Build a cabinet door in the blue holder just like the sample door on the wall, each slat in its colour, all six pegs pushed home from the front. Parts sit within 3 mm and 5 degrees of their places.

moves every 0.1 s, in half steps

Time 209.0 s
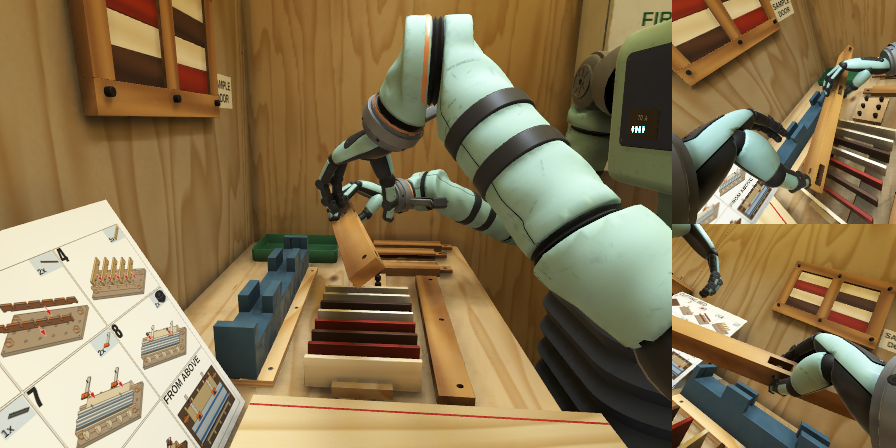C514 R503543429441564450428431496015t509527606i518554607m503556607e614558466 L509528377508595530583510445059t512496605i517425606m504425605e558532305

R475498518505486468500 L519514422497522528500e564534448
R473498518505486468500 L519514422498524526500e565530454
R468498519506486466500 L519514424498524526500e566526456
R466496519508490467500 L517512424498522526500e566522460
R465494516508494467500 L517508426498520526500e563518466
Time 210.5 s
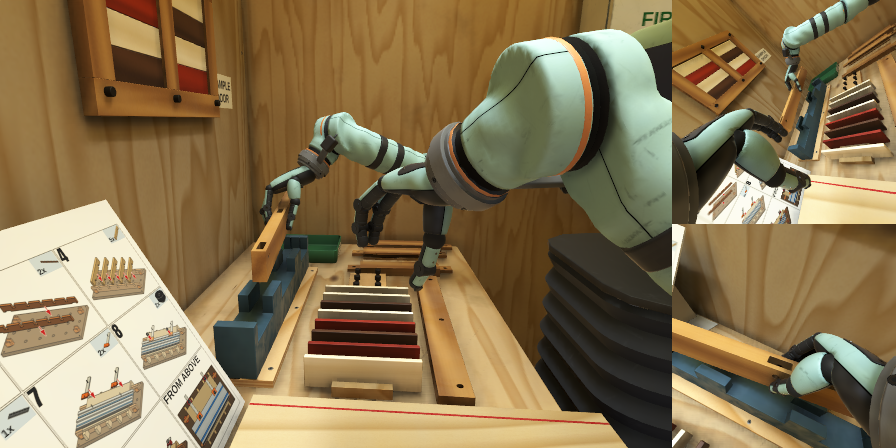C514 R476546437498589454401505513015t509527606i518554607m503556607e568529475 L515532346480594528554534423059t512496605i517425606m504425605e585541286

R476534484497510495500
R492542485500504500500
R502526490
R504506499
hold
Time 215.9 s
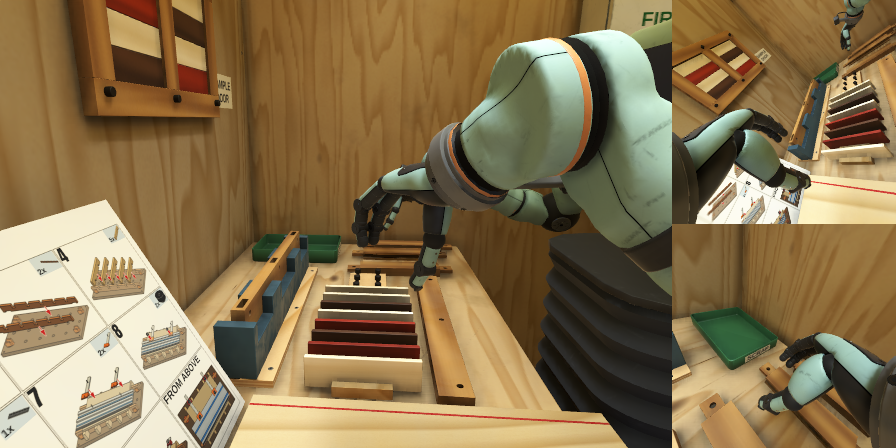C514 R531563504450586491477497597054t513506605i518572605m503573605e628552483 L515532347481594528554534423059t512496605i517425606m504425605e585541287

R555528548498536502500e531510475
R548528541498536502500e521512471
R539528533498534502500e513512470
R527532521498524500500e508508479
R515532509500512500500
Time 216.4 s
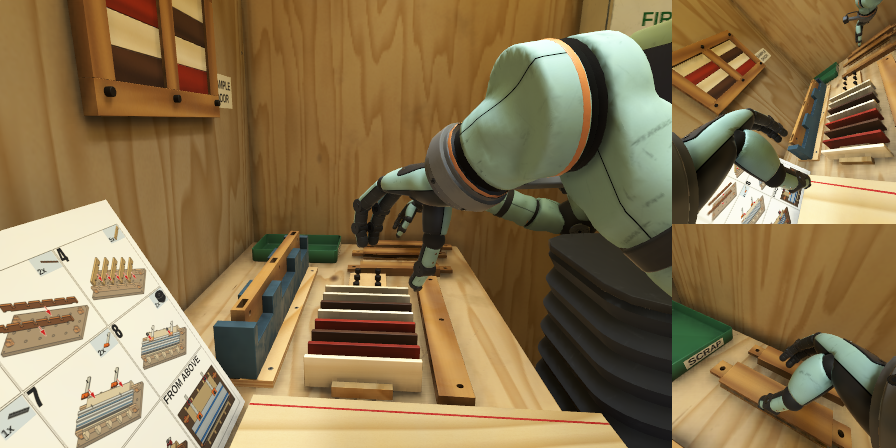C514 R542571514447585504507500600054t513506605i518572605m503573605e634555477 L514532346481594528554534423059t512496605i517425606m504425605e585541287

R506520503500506500500
hold
R502498500
hold
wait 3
R502500498
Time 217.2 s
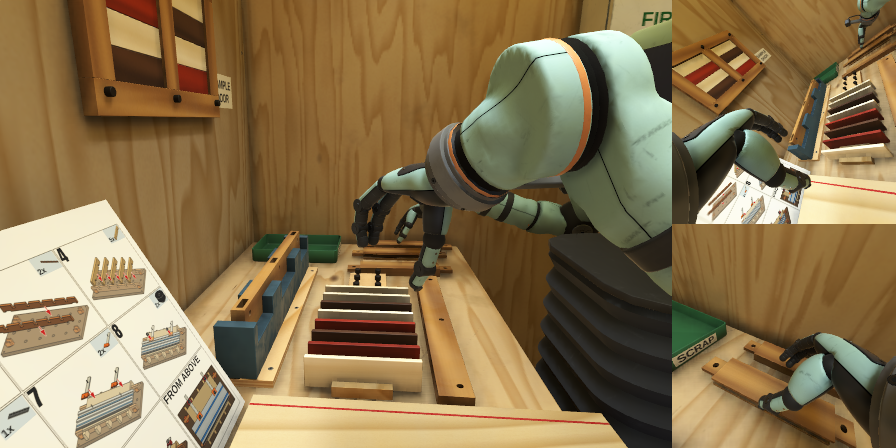C514 R542574515447585505510500600054t513506605i518572605m503573605e635555476 L515532347481594528554534423059t512496605i517425606m504425605e585541287

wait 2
R502496500
hold
R502506500
R502520500
R502530500
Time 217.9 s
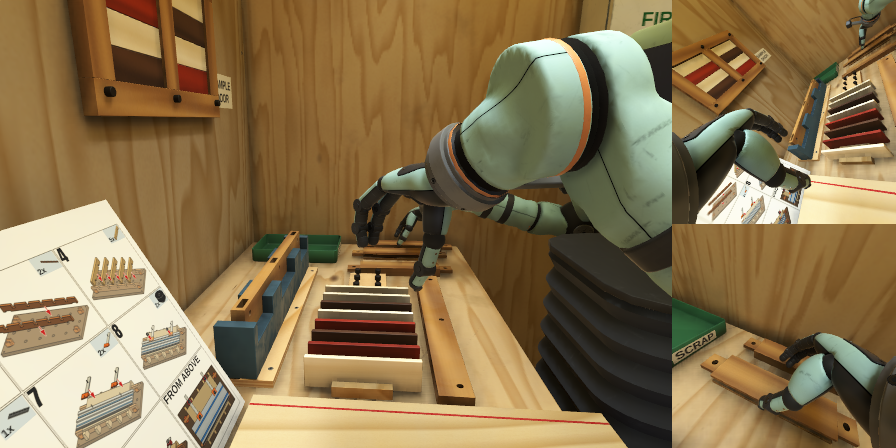C514 R542577515448585505510500600054t513506605i518572605m503573605e635555476 L515532346481594528554534423059t512496605i517425606m504425605e585541287

R500532500
R502528498
R502522498
R502512500
R502504500e505496509
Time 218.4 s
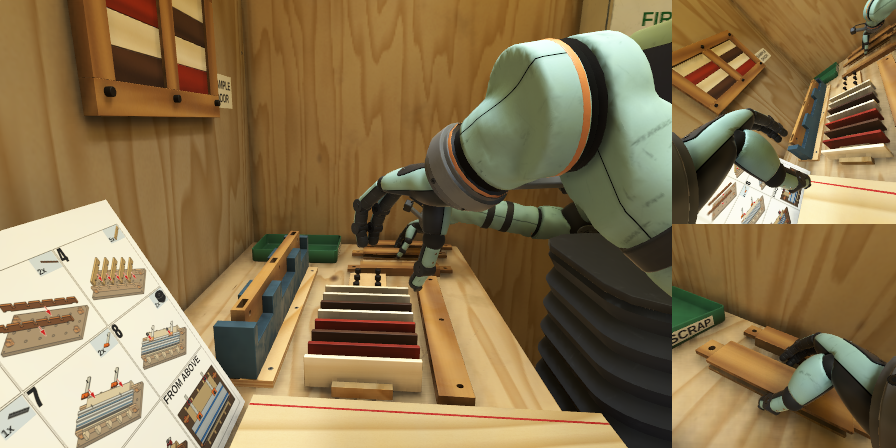C514 R542584515447585505510500600053t513506605i518572605m503572605e636555475 L514532347481594528554534423059t512496605i517425606m504425605e585541287

R502498500500498500500e503496509
R502498500e502500502
hold
Rt500504500i500495501m500496500
Ri500494501m500495500
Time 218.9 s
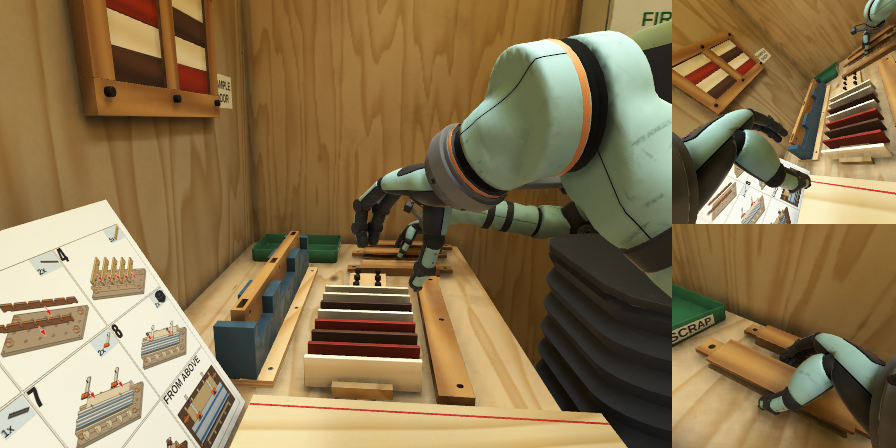C514 R542584515448585505509500600052t513507605i518571605m503571605e637555476 L514533347481594528554534423059t512496605i517425606m504425605e585542287

Rt500504500i500495500m500495500
Rt500504500i500495500m500495500
Rt500504500i500495500m500495500
Rt500499500i499500500m500495500
Rm500495500
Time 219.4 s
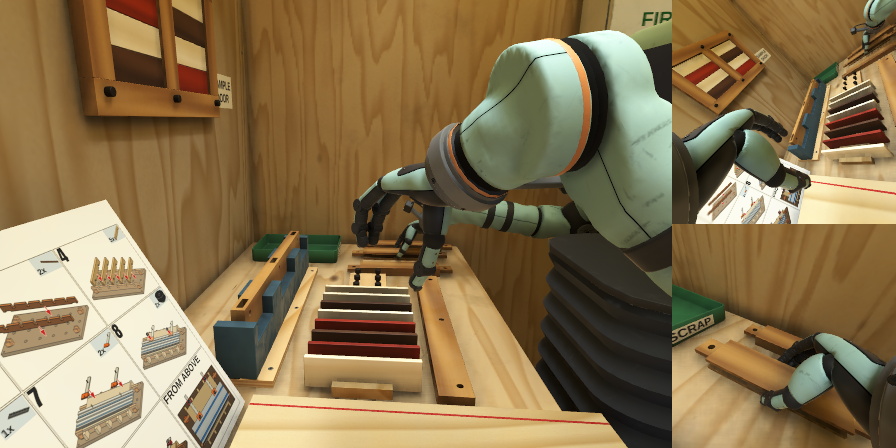C514 R542584515447585505509500600042t513510605i518566606m503564605e637555476 L514532347481594528554534423059t512496605i517425606m504425605e585542287

Rt500503499i500496499m500499499
Rt501513499i500491499m500498499
Rt501520497i500487498m500496499
Rt501522496i500486497m500495499
R502486498t501521496i499484497m500493499
